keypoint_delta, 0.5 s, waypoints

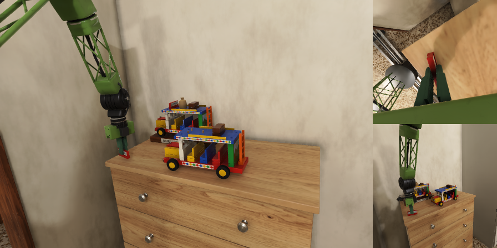R -298 368 912, 0 100 0, 70 0 71, 9. Base. Camera 391, -2 27 96, 100 8 0

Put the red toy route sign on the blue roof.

R548398481503499513498499490
